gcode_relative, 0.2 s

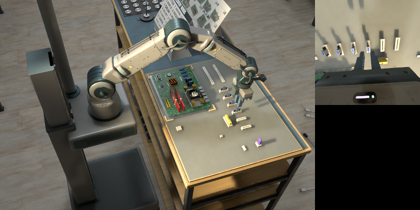R 661 -145 83, -1 0 -100, -4 -100 0, 16. Base. Camera -25 -1017 1257, 20 63 -75, 95 -32 -1

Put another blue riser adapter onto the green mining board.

G91 G1 X1.4 Y-1.9 Z-8.6
